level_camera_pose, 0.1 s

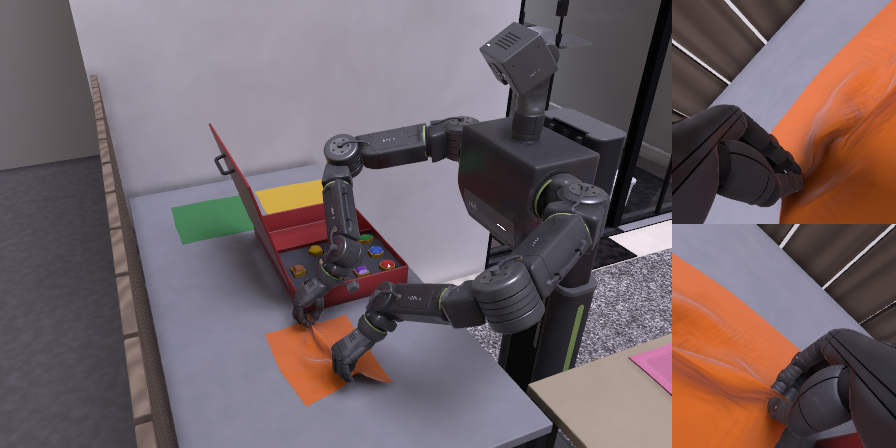R -80 918 1091, -1 100 -1, -95 -1 -30, 0, tips 13 35 102, 17 47 104, 4 48 104, -11 45 103, -23 46 92. L 6 910 916, -1 100 -1, 95 1 31, 0, tips 14 -35 104, 17 -43 106, 4 -40 106, -11 -39 102, -23 -40 92. Base. Camera 951, -1 51 86, 100 2 0
R480729523499600499405499470000t500500500i500500500m500500500r500500500l500500500 L502727479499600499595501531000t500500500i500500500m500500500r500500500l500500500 B500500500

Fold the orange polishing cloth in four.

Rt500503499i500498499 Lt502478490i499513494m500507496
